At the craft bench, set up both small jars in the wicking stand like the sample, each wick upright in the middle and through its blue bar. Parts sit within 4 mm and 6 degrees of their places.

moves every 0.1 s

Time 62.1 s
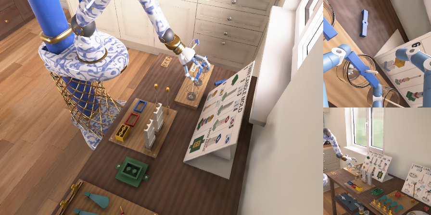C552 R549684457572563471493465407083t500445646i536521646m455527647e461577476

Rt500494500i507504500m495502500
Rt500491500i516509501m491505500
R500499500t500494500m494503500
R502491500500501500500t500499500
R505483499500503501500
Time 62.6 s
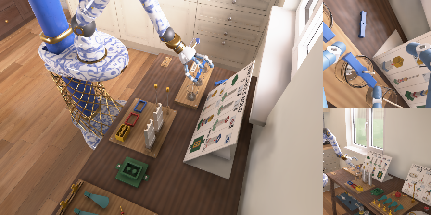C552 R549682456572563470492465407106t500438647i552530647m447531647e460576477

R514485498500508502500
R524490497501513502500
R528492498501514502500
R527490498500514502500e515515534
R528490499500514501500e515516513
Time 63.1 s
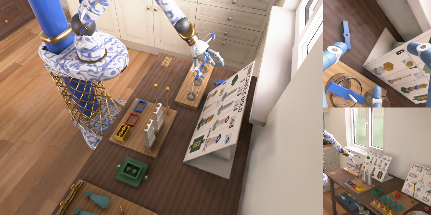C552 R562676455561566456472465410106t500439647i552530647m447531647e465579494

R531492498501516501500
R529499499501517502500
R523511503501517502500
R519521507501517502500
R516525508501517502500
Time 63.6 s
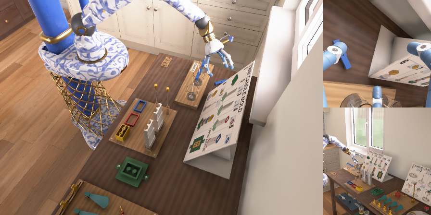C552 R575681456541569441446466423106t500439647i552530647m447531647e477595492

R514525507500517501500
R513524507500516500500
R512521506500513500500
R508515505500509500500
R505508503500506500500
